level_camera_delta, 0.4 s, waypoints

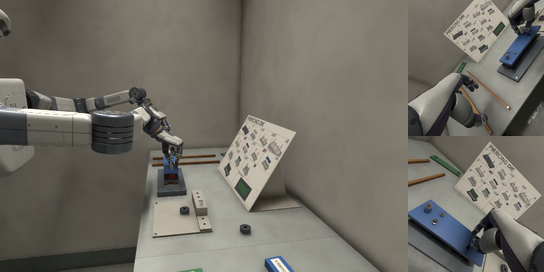R -118 318 958, 5 100 1, 97 -5 25, 0, tips 14 35 125, 17 56 126, 7 44 64, -10 42 58, -21 42 53. L -232 265 1250, 0 100 0, -98 0 19, 65, tips 15 -7 124, 23 -86 126, 7 -86 125, -10 -40 66, -21 -39 59. Base. Camera 1209, 0 22 98, 100 0 0

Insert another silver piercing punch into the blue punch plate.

R497502494500500500500t502509497i501492497m500500500r500499500l500500500 L500500500500500500499t500500500i500500500m500500500r500500500l500500500 B500500500
